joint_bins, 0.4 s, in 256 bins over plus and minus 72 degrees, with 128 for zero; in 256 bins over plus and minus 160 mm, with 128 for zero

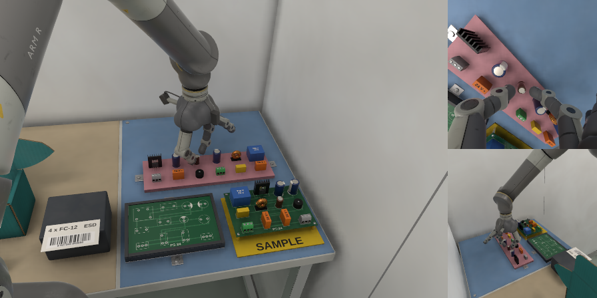R joints 6 51 -21 89 10 49 -12, 642 -227 50, 4 -3 -100, 80 -60 5, 24, tips 0 -25 175, 30 125 157, 0 23 178, -30 125 157. Torso joints 831. Base. Camera -66 -209 633, 77 -10 -63, -8 -100 6

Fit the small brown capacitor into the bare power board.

128 130 129 128 129 126 128 0 128 136 128 128 128 128 128 121 128 128 128 128 128 128 128 128
